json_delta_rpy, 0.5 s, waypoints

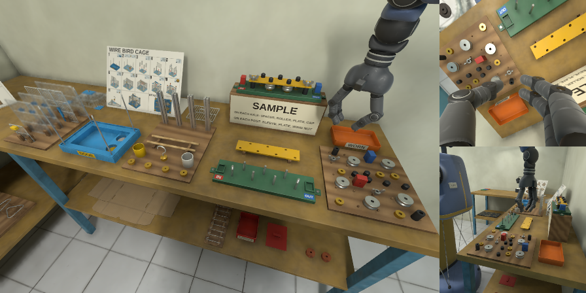R 773 -166 179, -1 1 -100, 49 87 0, 31, tips 0 -30 177, 15 24 178, -15 24 178. Camera 135 25 543, 69 27 -67, 36 -93 0

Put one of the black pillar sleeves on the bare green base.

{"arm": {"position": {"x": 36.1, "y": -35.1, "z": -63.0}, "rotation": {"roll": -0.2, "pitch": -0.6, "yaw": 0.1}, "grip": 0.12, "thumb": {"thumb_x": 0.0, "thumb_y": 5.4, "thumb_z": -0.1}, "index": {"index_x": 0.0, "index_y": -1.3, "index_z": 0.4}, "middle": {"middle_x": 0.0, "middle_y": -1.3, "middle_z": 0.4}}}
